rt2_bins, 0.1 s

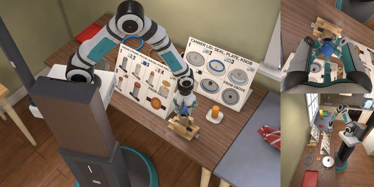R 177 -442 182, 0 1 -100, 81 59 0, 34, tips 0 -24 146, 23 -7 146, 15 21 146, -14 21 146, -23 -7 146. Base. Camera -732 -573 1483, 58 23 -78, 26 -96 -9

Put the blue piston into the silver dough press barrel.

0 128 128 123 128 128 128 225 128 128 128 128 128 128 128 128 128 128 128 128 128 128 128 128 128 128
